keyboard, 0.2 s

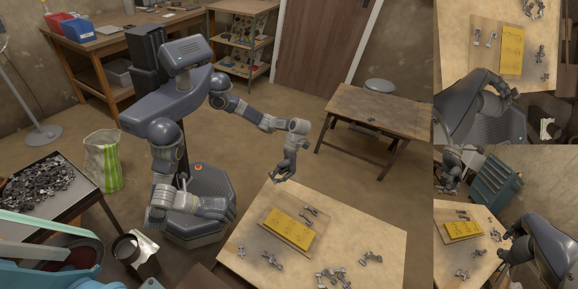R 28 712 419, 47 88 -1, 88 -47 -3, 10, tips 15 29 125, 15 65 126, 6 44 74, -10 40 66, -21 39 60. L 230 776 641, -80 51 -31, -59 -76 28, 5, tips 15 -43 122, 23 -63 126, 7 -63 125, -9 -40 59, -21 -38 54. Base. Camera 1424, -1 67 74, 100 2 0

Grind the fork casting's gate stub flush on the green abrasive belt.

L> d4 f7 k3 e7 l3 x5
